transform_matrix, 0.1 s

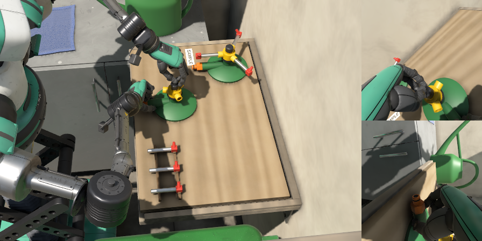R 409 143 39, 63 20 -75, -32 95 -1, 8, tips 19 34 123, 15 69 125, 6 45 62, -10 43 56, -22 42 51. L 472 162 126, 2 -1 -100, -99 12 -3, 0, tips 21 -59 115, 23 -74 126, 5 -64 125, -10 -40 65, -22 -40 58. Base. Camera 436 -788 1191, 4 60 -80, 100 -6 1
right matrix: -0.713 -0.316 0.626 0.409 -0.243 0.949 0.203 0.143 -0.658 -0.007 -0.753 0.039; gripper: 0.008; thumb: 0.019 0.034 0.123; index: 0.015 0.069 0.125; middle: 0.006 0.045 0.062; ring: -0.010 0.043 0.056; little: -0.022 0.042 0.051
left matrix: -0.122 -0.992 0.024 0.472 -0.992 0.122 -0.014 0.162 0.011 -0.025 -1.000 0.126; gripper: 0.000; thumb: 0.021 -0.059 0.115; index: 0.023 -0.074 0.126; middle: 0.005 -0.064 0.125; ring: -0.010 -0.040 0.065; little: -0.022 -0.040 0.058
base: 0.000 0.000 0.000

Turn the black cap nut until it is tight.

right matrix: -0.710 -0.318 0.628 0.415 -0.240 0.948 0.209 0.144 -0.662 -0.003 -0.749 0.038; gripper: 0.000; thumb: 0.016 0.050 0.117; index: 0.018 0.051 0.120; middle: 0.006 0.045 0.063; ring: -0.011 0.043 0.056
left matrix: -0.216 -0.976 -0.012 0.466 -0.976 0.216 -0.004 0.158 0.006 0.011 -1.000 0.110; gripper: 0.003; thumb: 0.015 -0.045 0.122; index: 0.023 -0.066 0.125; middle: 0.006 -0.060 0.124; ring: -0.010 -0.040 0.064; little: -0.021 -0.040 0.058
base: 0.000 0.000 0.001
